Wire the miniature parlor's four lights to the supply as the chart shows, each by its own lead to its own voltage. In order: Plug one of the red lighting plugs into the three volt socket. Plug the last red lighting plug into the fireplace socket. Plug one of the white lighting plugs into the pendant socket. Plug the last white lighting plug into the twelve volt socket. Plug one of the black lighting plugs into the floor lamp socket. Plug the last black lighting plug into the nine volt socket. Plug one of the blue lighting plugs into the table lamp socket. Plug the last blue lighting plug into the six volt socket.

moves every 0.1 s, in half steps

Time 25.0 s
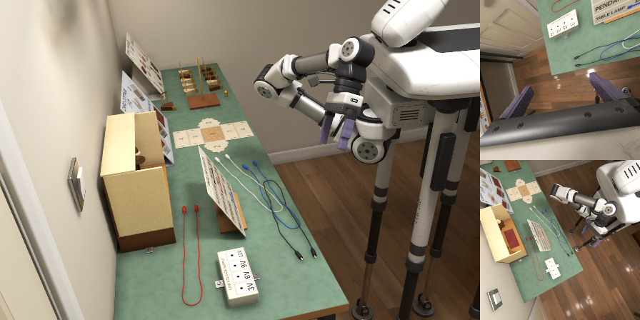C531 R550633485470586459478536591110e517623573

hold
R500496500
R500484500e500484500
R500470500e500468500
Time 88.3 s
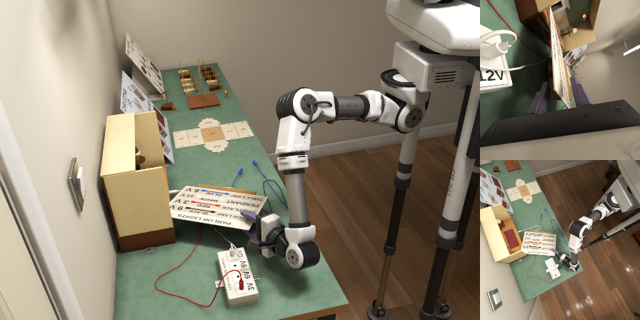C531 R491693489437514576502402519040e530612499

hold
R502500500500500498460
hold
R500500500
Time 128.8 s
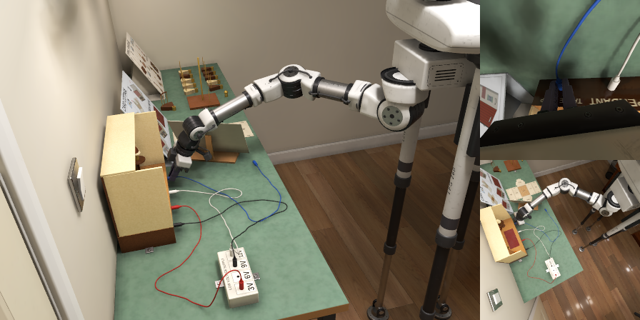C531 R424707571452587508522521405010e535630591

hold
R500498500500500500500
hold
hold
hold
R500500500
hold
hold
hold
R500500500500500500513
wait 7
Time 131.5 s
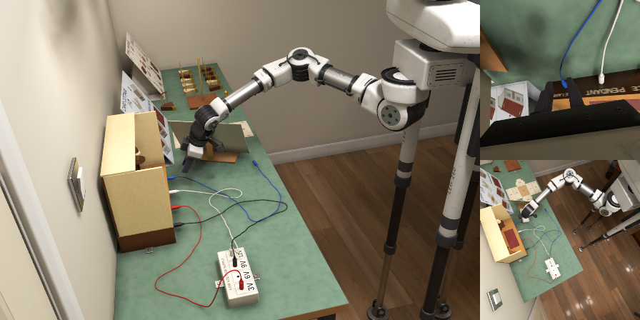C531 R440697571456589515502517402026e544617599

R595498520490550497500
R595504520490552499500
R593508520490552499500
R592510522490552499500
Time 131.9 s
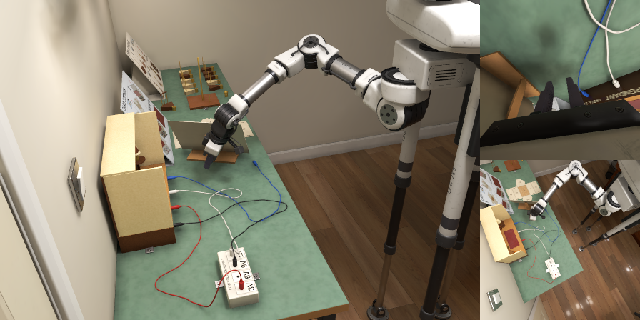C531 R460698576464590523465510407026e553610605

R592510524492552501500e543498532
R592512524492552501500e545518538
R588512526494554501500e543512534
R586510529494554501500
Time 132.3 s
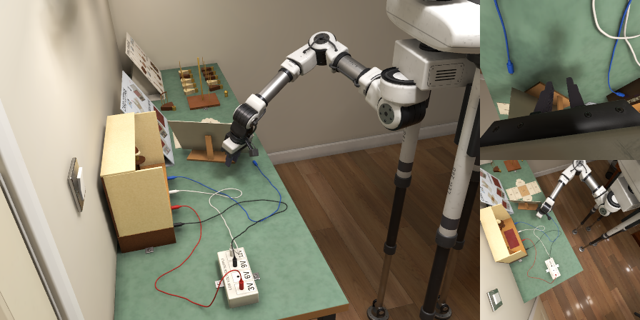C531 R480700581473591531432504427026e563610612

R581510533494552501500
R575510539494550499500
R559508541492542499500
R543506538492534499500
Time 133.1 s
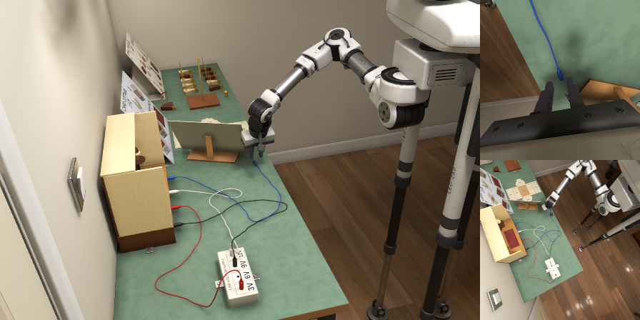C531 R501703594489594532405500470026e577610618

hold
hold
hold
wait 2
R500502502510498503500
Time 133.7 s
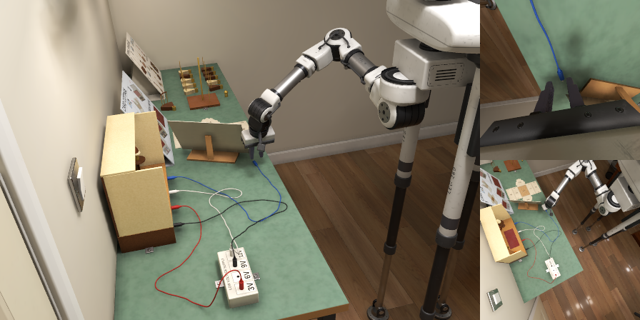C531 R501703594490594532405500470026e577610619

R498508502520496506500
R496516504527496508500
R493524507531496511500
R493528507527496510500
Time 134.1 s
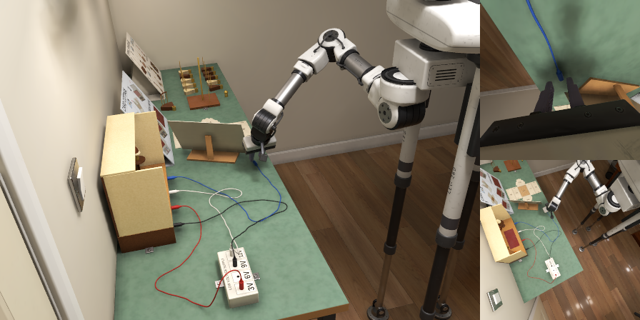C531 R500706595483586549405500467026e570610616

R496526506521496508500
R500522502
R500518502
R500510502
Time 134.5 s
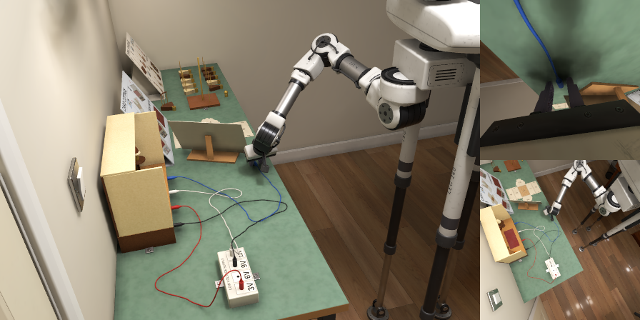C531 R499711596480580556406500466026e566613614

R500504500
R500504500500500500474
hold
hold
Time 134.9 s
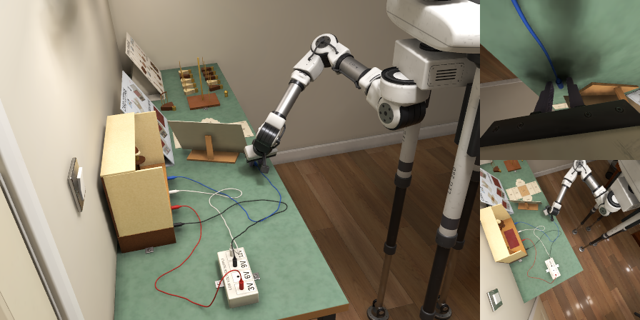C531 R499711596479580556406500466026e566613614

hold
hold
hold
hold
hold
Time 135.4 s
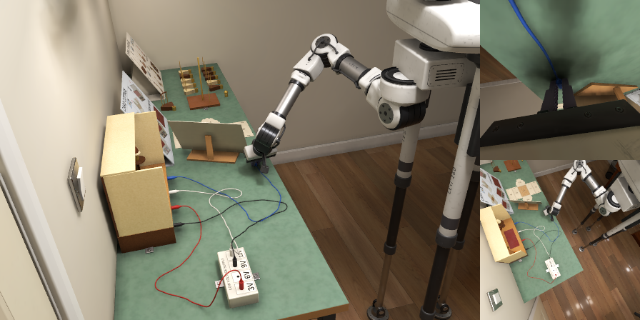C531 R499711596479580556406499466010e566613614

R505484488496504498500
R506462472492510497500
R504440452486516497500
R506430432480520498500e508496503
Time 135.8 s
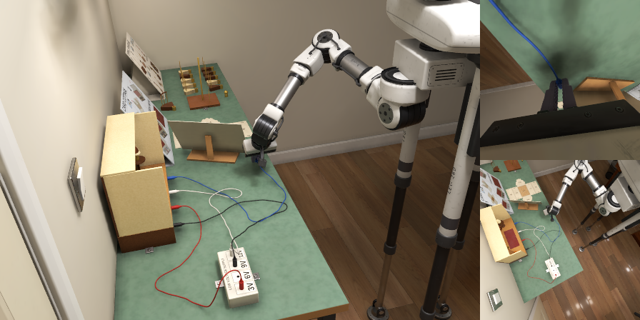C531 R500702588485584551403499474010e566609613

R505432412474524500500e503520508
R504442400468530499500e488520499
R501456390466532501500e475514490
R500468382464534503500
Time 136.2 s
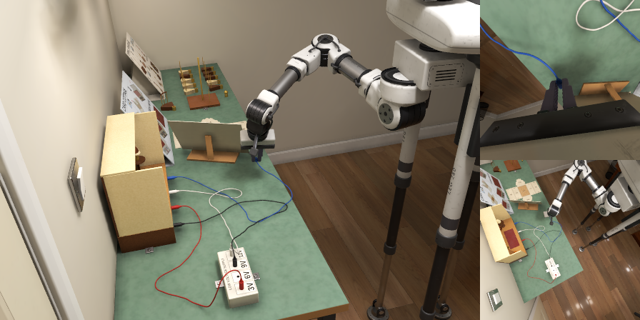C531 R501690566493594532400494497010e564612613

R500478380463534505500
R498484379463534507500
R498488377465534509500e467518483
R498488377467534511500e467512481
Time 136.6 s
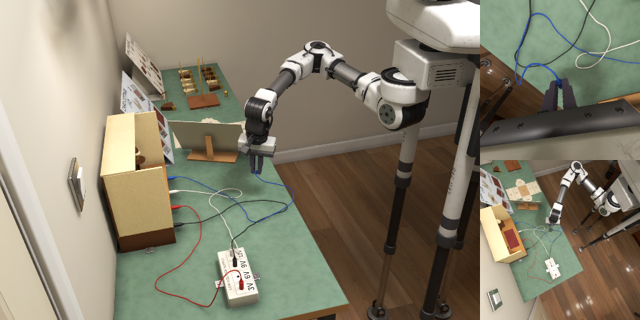C531 R501687539493599508403491525010e557617609

R496488377467534513500e466512477
R496490377467534513500
R498490377469534515500
R496490377469534515500
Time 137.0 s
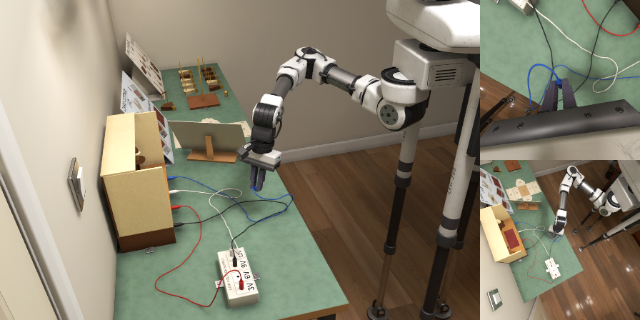C531 R501684513482598488414490551010e548619603

R496488377471534516500
R496488379470534518500
R496490379472534520500
R496492381474534522500e444518431
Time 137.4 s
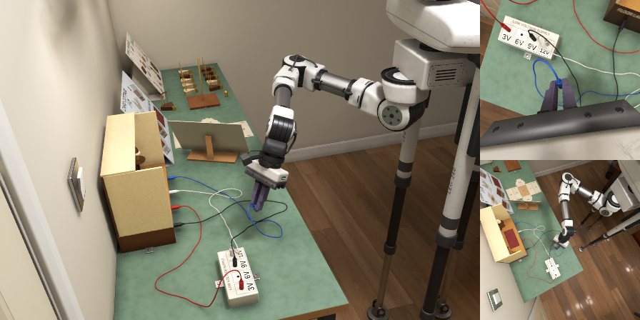C531 R500682486465590475432493573010e537622592

R494494383474534524500e441526415
R492496385476534526500
R488498387476536528500
R479506392477536530500
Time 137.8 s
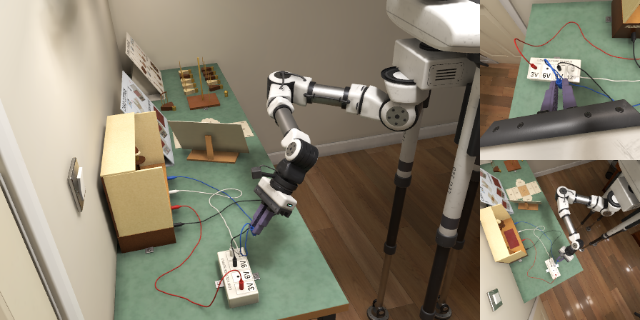C531 R498681461442576472454498589010e524627571

R467524413481534531500
R457542436486532529500
R457546464490524523500
R465542485495516516500
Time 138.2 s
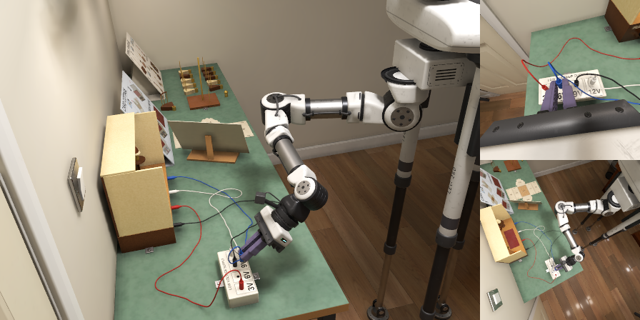C531 R489690449424562479474501596010e519637550

R476528498497510510500
R488514501
hold
hold
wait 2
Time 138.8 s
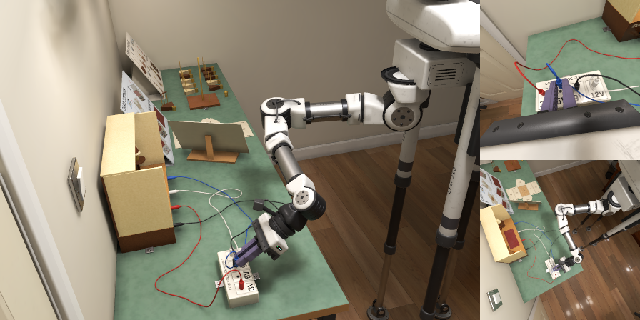C531 R487692449422559481477501597010e518640547

hold
R500512496500500504500
R501522492499502506500
R501524492499502506500
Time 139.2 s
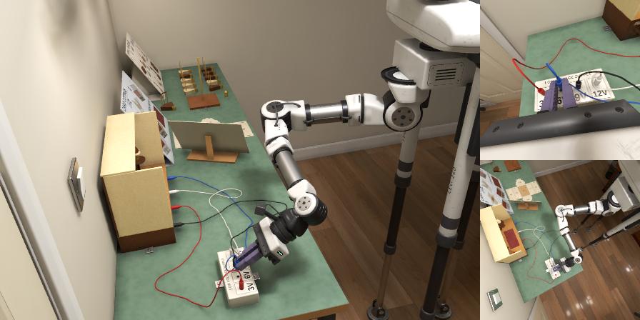C531 R487696448420557482478500597010e518642546

R501520494
R500518498
R500518500
R500522500
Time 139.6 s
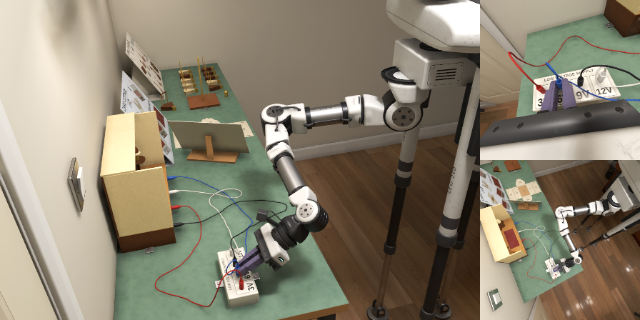C531 R487699447419556481478500597010e518644545

R500526500
R500522500
hold
hold
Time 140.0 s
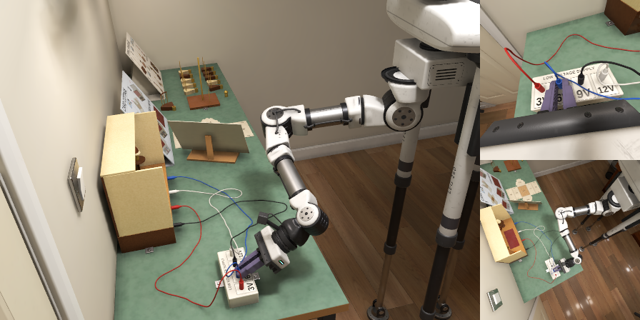C531 R487701447419555481478500597010e519646544

hold
R500504502
R500498502
hold
hold
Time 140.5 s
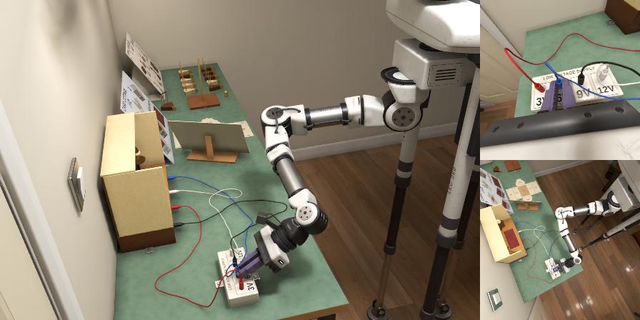C531 R487701447420557481477500597010e519645544

R500498502500500500513
hold
hold
hold
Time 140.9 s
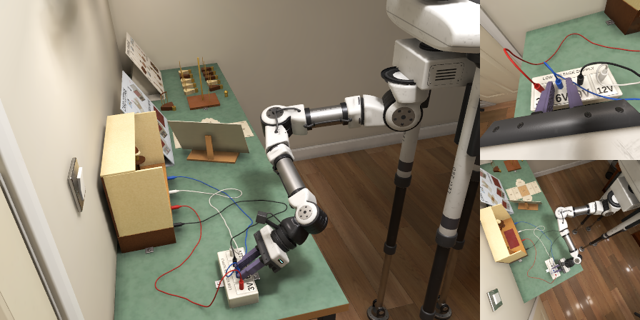C531 R487700447420557481477500597023e519645545

hold
hold
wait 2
R520488504500500500516
R541476510
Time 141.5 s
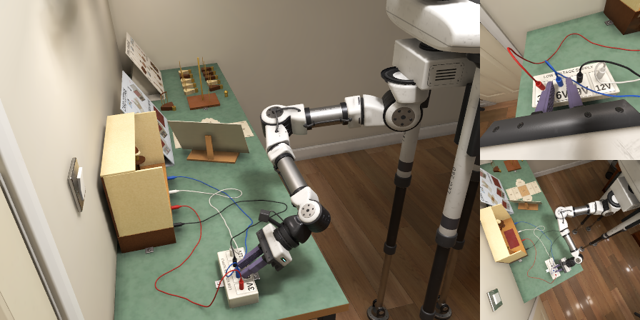C531 R490699448420557481477500597024e519645545

R561462517e496460502
R570452530502502498500e496438502
R551448561507506493500e501444532
R522448590511508487500
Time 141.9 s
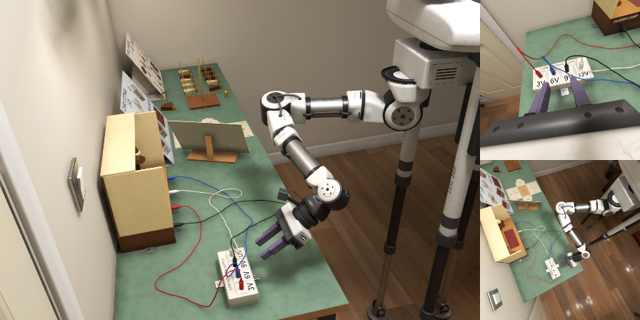C531 R502688458421560485480498598039e518635548

R495460608511510485500
R478470615511510485500
R470474616511510485500
R468476616511510485500
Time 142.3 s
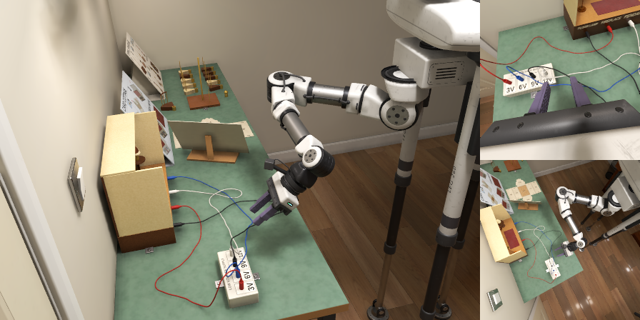C531 R498681483428569495486492599039e524628571

R466480616509510487500e554464599
R462480615509512489500e558466593
R462480615511512489500
R462480615511512489500
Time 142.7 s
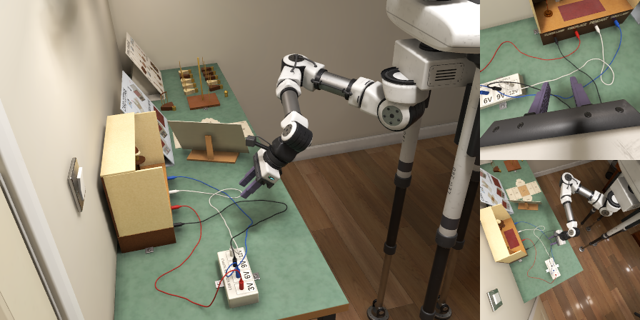C531 R490677508434575506493485599039e537621591

R462482615511512491500
R464480615513512493500
R464480615513512493500e554494551
R462480615512512495500e550498544
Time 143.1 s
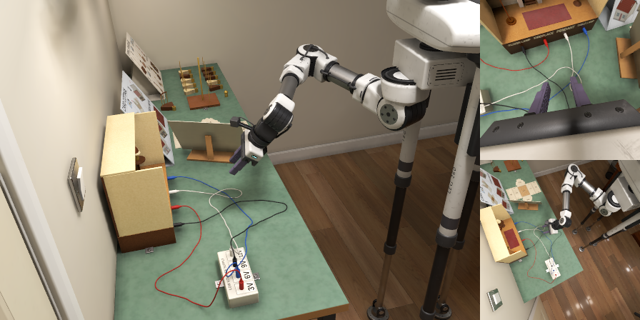C531 R482673533440578519500477597039e550618604

R462482615512512495500
R462482615514512495500
R462480615514512497500
R464482615514514497500
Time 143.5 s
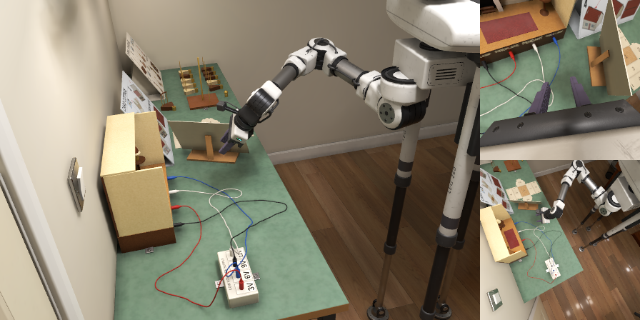C531 R473669559445577532508467594039e560615611

R464482617514514497500
R464482615514512497500
R465484609514512497500
R469486600512510497500
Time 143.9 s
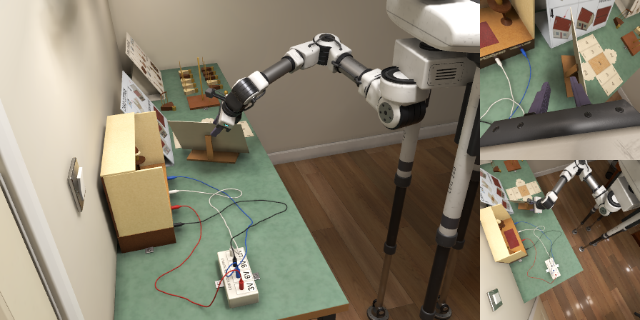C531 R465665583450575545516457589039e565612613

R475490580510508497500
R481494559508506499500
R489496533504504498500
R497498514502502500500
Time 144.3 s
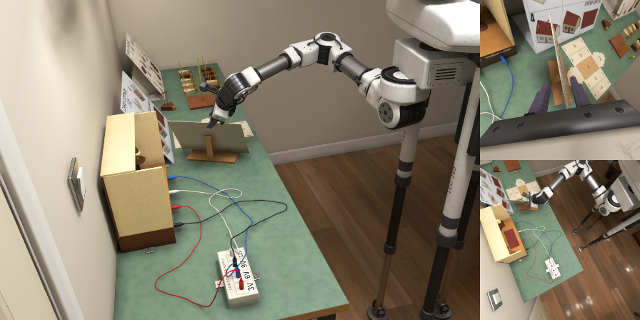C531 R462664594454573550518453586039e565611614

hold
R500500500
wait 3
R493510507e496516498
R487520515500502500500
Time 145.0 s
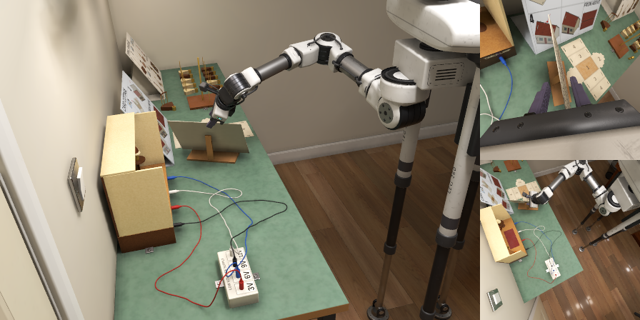C531 R462664595453573550519453586039e565612614

R480530522
R478532524
R482532523
R484526519500502498500
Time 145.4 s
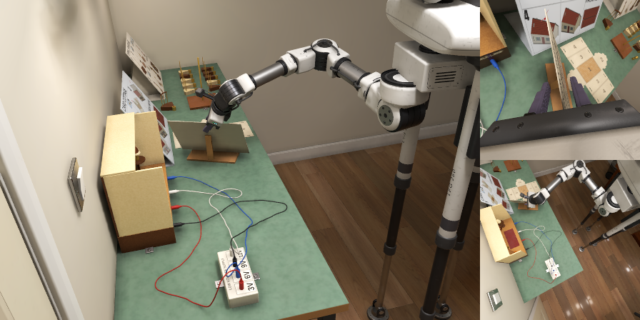C531 R457671600454573550520453586039e563617613

R487518513
R491512509
R497508506
hold
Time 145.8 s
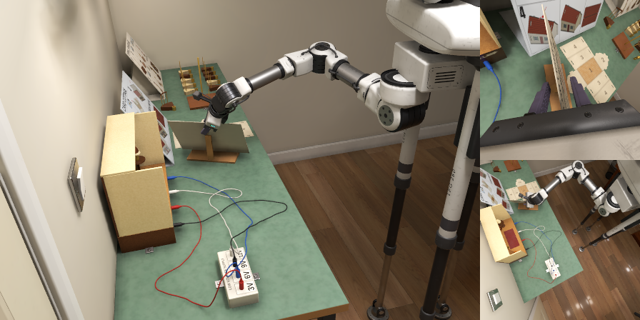C531 R455674602455573551520453586039e562619613

hold
R500498500500500500461
hold
R500500500
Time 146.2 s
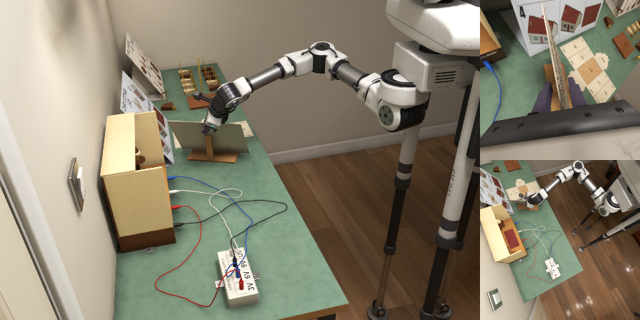C531 R455674602455573551520453586024e562619613

hold
hold
hold
hold
hold
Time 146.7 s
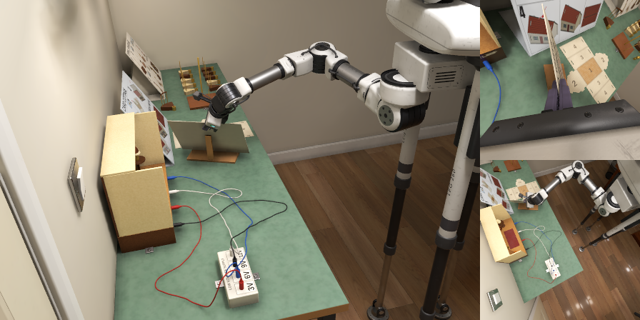C531 R455674602455573551520452586002e562619613

R501486494
R501472486
R503462470500504502500
R504460450502510502500
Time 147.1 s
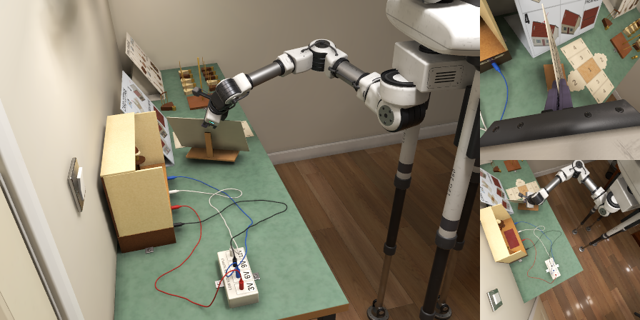C531 R456668598455573552522453586002e561616612

R508464432502520500500
R509472422500530500500
R507478418500536500500
R507482416502536500500
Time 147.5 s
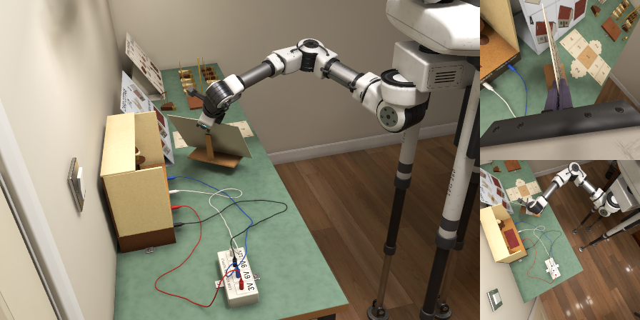C531 R458663580469573560541453578002e550613602

R509488414502534500500
R509492414500534500500
R509494412500534500500e447482419
R509496412502534500500e451478412
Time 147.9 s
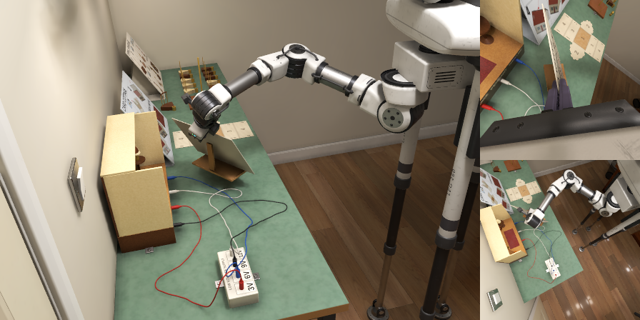C531 R460661562486573567560453565002e536611586

R509496412502534502500e456480408
R511502413500534502500e460484406
R509504414500534500500e466488405
R509508414500534500500e468492399
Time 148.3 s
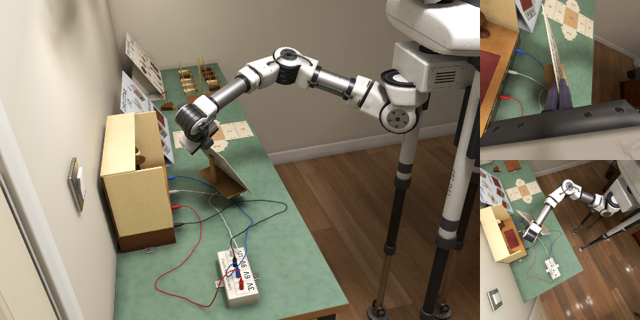C531 R462662542504573568575453547002e527608565

R509512412502536500500e477494396
R509516414502534502500e478506400
R509522420500530502500e483516412
R508528432500524500500e489520423
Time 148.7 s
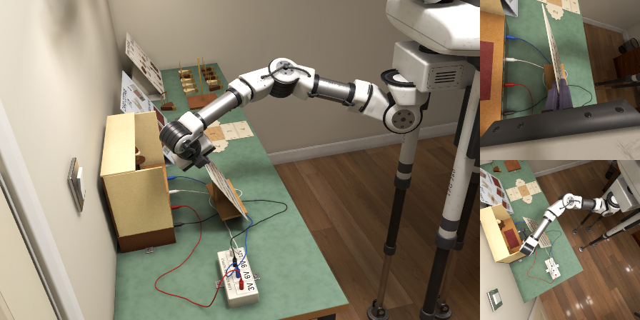C531 R464666524520573565584453527002e522609544

R506532448500514500500e493518443
R503534464
R502526482
R501516494
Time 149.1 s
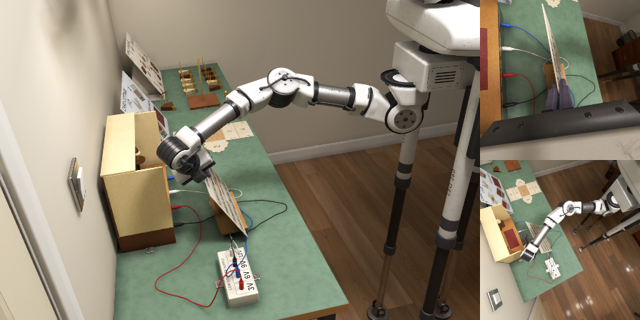C531 R465673518523573564585453523002e521613535

R500508500
hold
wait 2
R500502500
R500506500500500500531
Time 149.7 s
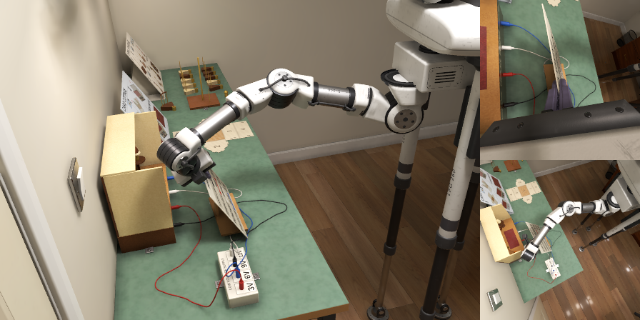C531 R465673518523573564585453523002e521613535

hold
hold
hold
hold
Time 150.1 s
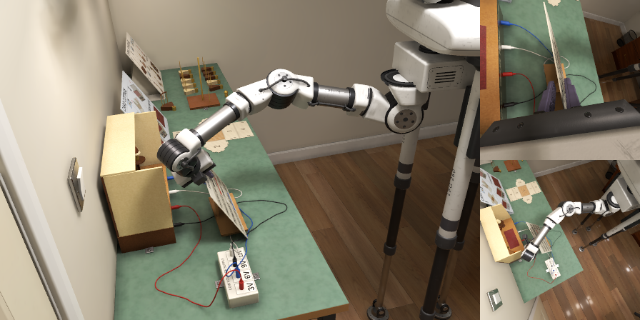C531 R465674518523573564585453523025e521614535

hold
hold
hold
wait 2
R499480486
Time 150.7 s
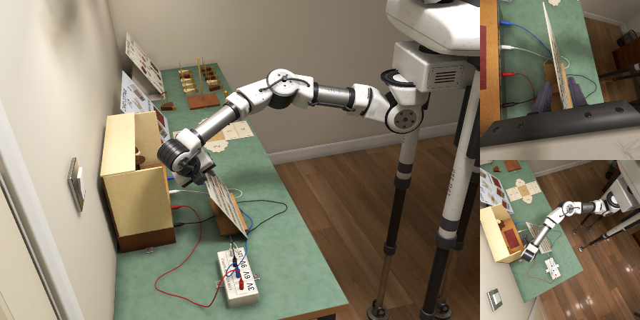C531 R465674518523573564585453523033e521614535

R497458470e505484462
R494438455498500502500e515468445
R492424449495502508540e521458444
R491412459486504523540e525434484
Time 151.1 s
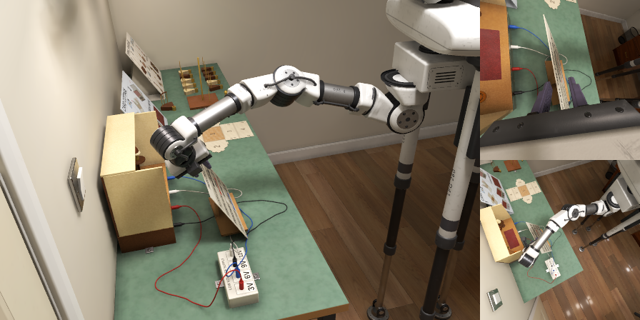C531 R463659508520576562587458524033e523608525

R490406473477504534540e527422536
R491406487473504540540e529424565
R491416493473504538540e530436571
R492434497477502530540e520460566
